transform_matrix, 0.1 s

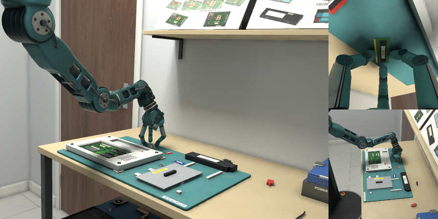R 584 279 29, 7 23 -97, -69 72 12, 33, tips 0 -25 153, 21 12 153, -21 12 153. Base. Camera 23 -966 416, 44 88 -17, 90 -43 5
matrix: -0.722 -0.688 0.072 0.584 -0.659 0.716 0.231 0.279 -0.210 0.119 -0.970 0.029; gripper: 0.033; thumb: 0.000 -0.025 0.153; index: 0.021 0.012 0.153; middle: -0.021 0.012 0.153
base: 0.000 0.000 0.000

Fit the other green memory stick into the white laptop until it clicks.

matrix: -0.723 -0.688 0.072 0.585 -0.658 0.716 0.231 0.279 -0.211 0.119 -0.970 0.025; index: 0.021 0.012 0.152; middle: -0.022 0.012 0.153
